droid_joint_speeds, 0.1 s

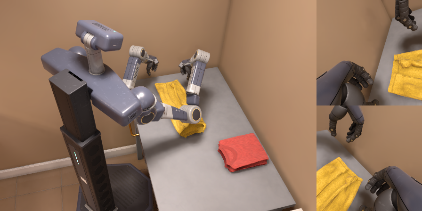R joints 18 62 -37 72 63 -92 -36, 575 -82 968, 0 0 -100, 39 92 0, 34, tips 15 22 124, 21 71 126, 4 71 125, -13 72 121, -27 74 109. L joints -67 53 60 111 -50 -89 -11, 485 102 951, 0 0 -100, -99 -16 0, 34, tips 15 -22 124, 21 -71 126, 4 -71 126, -13 -72 122, -27 -74 109. Torso joints 545. Base. Camera -564 -877 2180, 51 45 -73, 66 -75 0

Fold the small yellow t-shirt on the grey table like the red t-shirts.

[-0.44, 0.25, -0.02, -0.81, 0.19, 0.12, -0.67, 0.65, 0.000, 0.000, 0.000, 0.000, 0.000, 0.000, 0.000, 0.000, 0.000, 0.000, 0.000, 0.000, 0.000, 0.000, 0.000, -0.01, -0.07, 0.04, -0.24, -0.08, 0.20, 0.37, 0.65, 0.000, 0.000, 0.000, 0.000, 0.000, 0.000, 0.000, 0.000, 0.000, 0.000, 0.000, 0.000, 0.000, 0.000, 0.000, 0.000, 0.000, 0.000, 0.00]
